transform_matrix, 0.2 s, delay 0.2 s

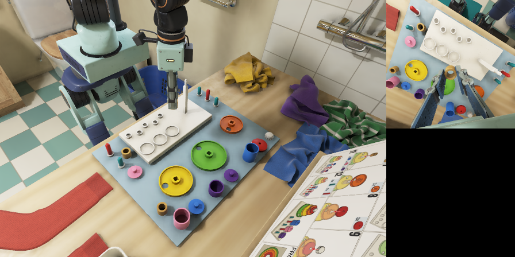R 441 -9 189, 0 0 -100, -71 71 0, 26. Base. Camera 839 -351 634, -46 50 -74, 70 71 4
matrix: -0.706 -0.708 0.001 0.441 -0.708 0.706 0.000 -0.009 0.000 -0.001 -1.000 0.189; gripper: 0.026
base: 0.000 0.000 0.000

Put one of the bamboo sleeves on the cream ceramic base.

matrix: -0.706 -0.709 -0.006 0.397 -0.709 0.706 0.005 0.069 0.001 0.008 -1.000 0.219; gripper: 0.000
